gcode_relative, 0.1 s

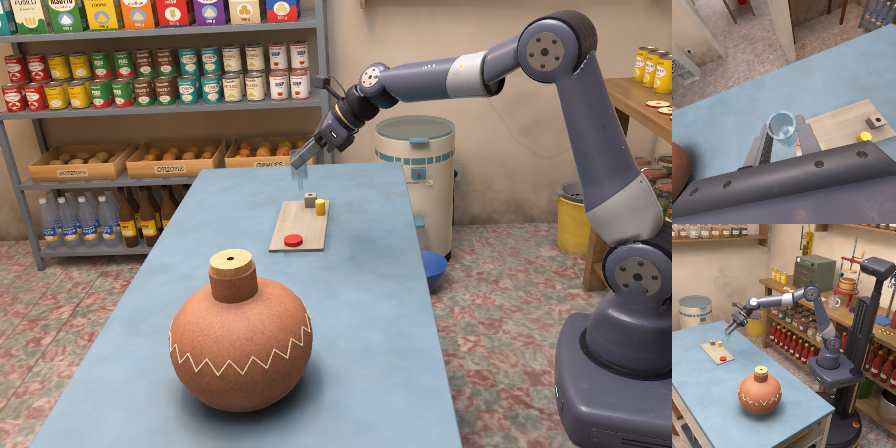R 697 -157 1010, 75 12 -65, 17 -99 0, 33. Base. Camera 266 938 1426, 28 -86 -44, -96 -29 -5

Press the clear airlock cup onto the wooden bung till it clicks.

G91 G1 X-6.3 Y22.8 Z7.6 A0.1 B-0.2 C2.1 S22.1
